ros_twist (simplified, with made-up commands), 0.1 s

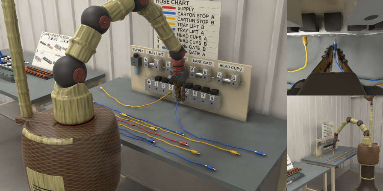R 695 -247 91, 18 -5 -98, -25 -97 0, 14. Base. Camera -930 -726 805, 85 37 -38, 39 -92 -2

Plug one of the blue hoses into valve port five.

twist: {linear: {x: -0.001, y: 0.008, z: -0.001}, angular: {x: 0.00, y: 0.00, z: 0.00}}
gripper: {position: 0.000}
cmd_vel: {linear: {x: 0.000, y: 0.000}, angular: {z: 0.00}}
